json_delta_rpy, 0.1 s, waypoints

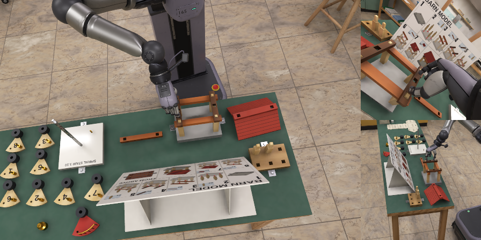R 505 -157 142, 5 17 -98, 98 -18 2, 25, tips 12 14 104, 12 66 106, 6 36 62, -8 34 56. Base. Camera 946 -204 958, -44 5 -90, 29 95 -9

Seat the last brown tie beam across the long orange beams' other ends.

{"arm": {"position": {"x": 1.5, "y": -0.5, "z": -1.9}, "rotation": {"roll": 0.2, "pitch": 0.4, "yaw": 0.0}, "grip": 0.32, "thumb": {"thumb_x": 1.0, "thumb_y": -1.0, "thumb_z": 2.0}, "index": {"index_x": 0.0, "index_y": 0.1, "index_z": -0.7}, "middle": {"middle_x": 0.0, "middle_y": 0.2, "middle_z": -1.6}, "ring": {"ring_x": 0.0, "ring_y": -0.8, "ring_z": -0.5}}}
